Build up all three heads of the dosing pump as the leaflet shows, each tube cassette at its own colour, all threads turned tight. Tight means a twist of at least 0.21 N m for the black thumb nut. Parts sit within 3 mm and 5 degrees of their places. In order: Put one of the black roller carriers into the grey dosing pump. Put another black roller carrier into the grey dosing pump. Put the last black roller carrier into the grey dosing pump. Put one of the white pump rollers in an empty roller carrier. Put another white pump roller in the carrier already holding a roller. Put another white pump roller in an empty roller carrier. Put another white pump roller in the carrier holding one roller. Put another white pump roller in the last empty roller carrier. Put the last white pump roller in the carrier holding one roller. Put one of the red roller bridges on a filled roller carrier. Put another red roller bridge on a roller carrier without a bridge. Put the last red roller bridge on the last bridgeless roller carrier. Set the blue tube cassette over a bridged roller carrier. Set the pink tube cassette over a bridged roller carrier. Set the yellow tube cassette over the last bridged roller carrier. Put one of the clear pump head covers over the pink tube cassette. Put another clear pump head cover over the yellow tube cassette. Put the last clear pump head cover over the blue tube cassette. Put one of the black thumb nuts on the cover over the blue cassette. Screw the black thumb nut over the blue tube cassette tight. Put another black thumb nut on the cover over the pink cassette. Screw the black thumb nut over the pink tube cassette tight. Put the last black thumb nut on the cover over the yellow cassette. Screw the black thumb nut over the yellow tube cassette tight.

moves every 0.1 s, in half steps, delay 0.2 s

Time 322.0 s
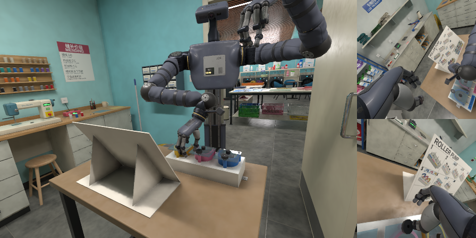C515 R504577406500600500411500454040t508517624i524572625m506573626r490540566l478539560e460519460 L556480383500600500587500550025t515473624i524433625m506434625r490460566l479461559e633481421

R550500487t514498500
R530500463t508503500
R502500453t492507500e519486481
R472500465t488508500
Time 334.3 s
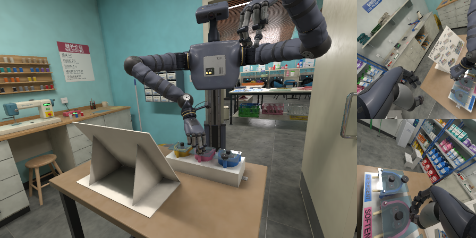C515 R515577408500600499525499403018t515530624i524563626m505563625r490540564l478539557e445486458 L555480383500600500587500549025t515473624i524433625m506434625r490460566l479461559e632481421

R500500500500584500500i496482493r500500497l500500498e541540475
R500500500500588500500r500500497l500500498
R500500500500590500500e557538471
R500500500501584502500i495482493r500501497l500501498
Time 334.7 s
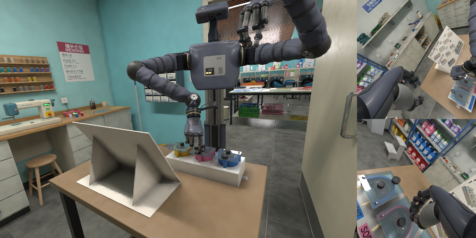C515 R515577408500600499477499403016t515530624i526561625m505562625r490540561l479540555e453494454 L555480383500600500587500549025t515473624i524433625m506434625r490460566l479461559e632481421

R500500500501552502500
hold
Rm501483492r500501499l500501498
hold
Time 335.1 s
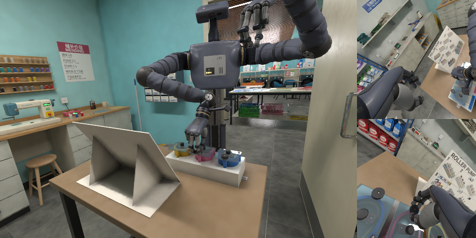C515 R515577408500600499434499425017t515530624i525562626m505562625r490541558l478541553e460499451 L556480383500600500587500549025t515473624i524433625m506434625r490460566l479461559e632481421

R498500501500506500500
R500500500500536500500r500501499e523514492
R500500500500570500500
R500500500500584500500e554534486
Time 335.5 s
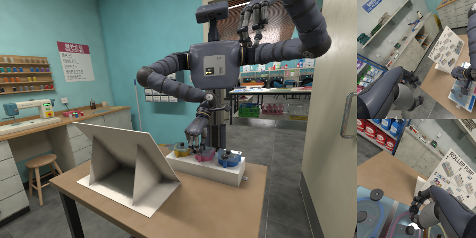C515 R515577408500600499431499428017t516530624i525562626m507562625r490541557l478541551e463501450 L555480383500600500587500549025t515473624i524433625m506434625r490460566l479461559e632481421

R500500500500588500500
R500500500500588500500
R500500500502582499500e544528497
R500500500500550500500
